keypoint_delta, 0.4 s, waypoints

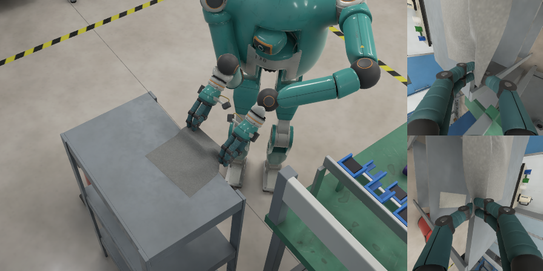R -25 1227 1039, -48 67 -56, -43 -74 -52, 0, tips 0 -8 148, 12 5 147, -12 6 147. L 80 1227 894, -55 68 -49, 52 73 44, 0, tips 0 9 147, 12 -6 148, -12 -7 148. Camera 2152, 1 78 63, 100 -1 0

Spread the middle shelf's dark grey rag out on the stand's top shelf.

R497500498501501500501501500t500519490i500490496m500489495 L495500497503504503499498499t500481491i500515493m500514493
